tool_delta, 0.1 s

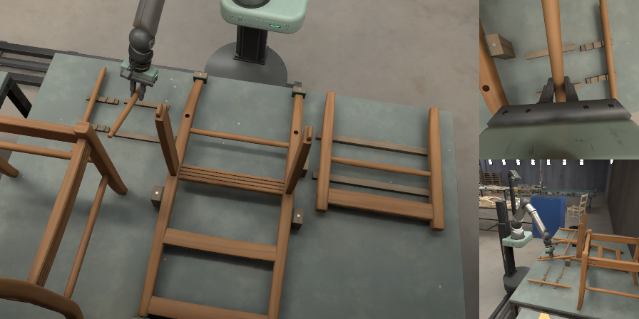R -306 1244 831, -20 94 -28, -95 -12 28, 20. Camera 1386, 3 90 43, 100 -3 0

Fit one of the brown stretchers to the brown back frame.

R506455470499513502480
